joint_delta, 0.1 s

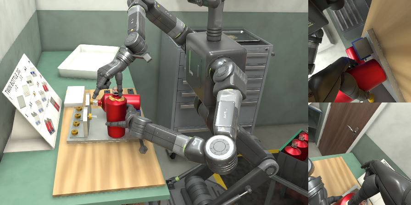R joints 133 2 -115 99 73 -46 85, 479 142 242, 18 11 -98, 86 46 21, 72, tips 15 -13 123, 16 105 124, 6 44 74, -10 40 66, -22 39 59. L joints 46 58 -60 114 128 -32 -150, 444 81 97, 73 -62 -29, 66 75 3, 70, tips 15 1 125, 21 -85 126, 4 -84 127, -13 -84 122, -28 -91 107. Torso joints 249. Base. Camera 554 1194 762, -21 -86 -46, -98 21 5

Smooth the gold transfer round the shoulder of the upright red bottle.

R491498496503483501513499t500500500i500500500m500500500r500500500l500500499 L503500498500497500504485t500460497i500522497m501512499r500507500l500502501 B500500500
